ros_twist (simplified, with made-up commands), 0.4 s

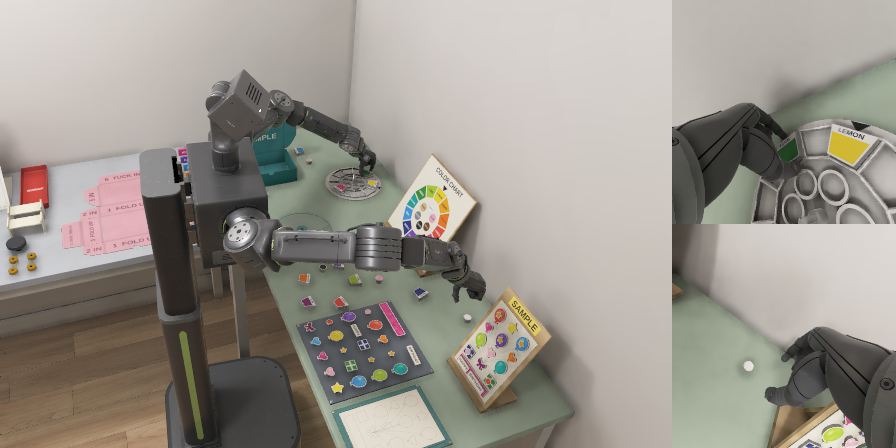R 633 -266 121, 0 0 -100, 100 -1 0, 26, tips 13 12 104, 13 66 105, 5 36 63, -8 33 56, -18 33 50. L 606 494 18, 0 0 -100, -85 -53 0, 22, tips 11 -16 104, 12 -64 105, 6 -37 56, -8 -34 49, -18 -34 44. Base. Camera -49 -1219 1265, 24 74 -64, 96 -27 5

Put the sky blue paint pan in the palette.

right_twist: {linear: {x: 0.000, y: 0.000, z: 0.000}, angular: {x: 0.00, y: 0.00, z: 0.00}}
right_gripper: {position: 0.027}
right_thumb: {thumb_x: 0.000, thumb_y: 0.000, thumb_z: 0.000}
right_index: {index_x: 0.000, index_y: 0.000, index_z: 0.000}
right_middle: {middle_x: 0.000, middle_y: 0.000, middle_z: 0.000}
right_ring: {ring_x: 0.000, ring_y: 0.000, ring_z: 0.000}
right_little: {little_x: 0.000, little_y: 0.000, little_z: 0.000}
left_twist: {linear: {x: -0.001, y: -0.001, z: 0.021}, angular: {x: 0.00, y: 0.00, z: 0.00}}
left_gripper: {position: 0.023}
left_thumb: {thumb_x: 0.000, thumb_y: 0.000, thumb_z: 0.000}
left_index: {index_x: 0.000, index_y: 0.000, index_z: 0.000}
left_middle: {middle_x: 0.000, middle_y: 0.000, middle_z: 0.000}
left_ring: {ring_x: 0.000, ring_y: 0.000, ring_z: 0.000}
left_little: {little_x: 0.000, little_y: 0.000, little_z: 0.000}
cmd_vel: {linear: {x: 0.000, y: 0.000}, angular: {z: 0.000}}
